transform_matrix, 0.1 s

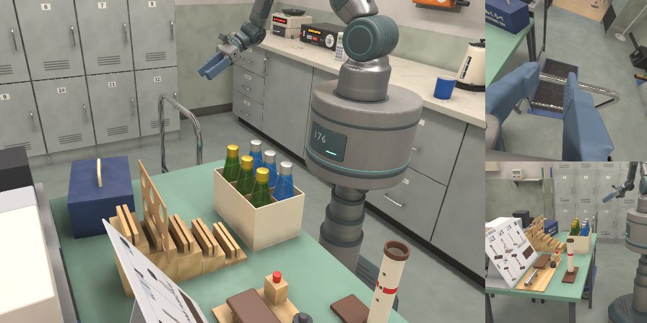R 310 -509 241, 84 -10 -54, -12 -99 0, 42. Base. Camera 1034 752 628, -52 -72 -46, -82 58 3
matrix: 0.532 -0.121 0.838 0.310 -0.063 -0.993 -0.103 -0.509 0.844 0.002 -0.536 0.241; gripper: 0.042
base: 0.000 0.000 0.000

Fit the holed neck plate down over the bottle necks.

matrix: 0.533 -0.108 0.839 0.312 -0.050 -0.994 -0.096 -0.508 0.845 0.009 -0.535 0.241
